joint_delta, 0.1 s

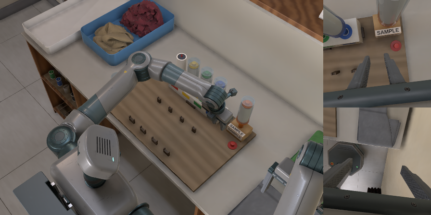R joints 5 134 23 92 -42 109 -162, 379 -469 477, 0 0 -100, 0 -100 0, 128. L joints 100 12 -88 92 -96 91 -100, 650 -30 141, 26 1 -96, 1 -100 -1, 37. Torso joints 582. Base. Camera -145 -535 1461, 41 45 -80, 74 -68 0

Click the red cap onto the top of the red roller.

R500500500500501500500500 L474432485408474472475500 B500500500
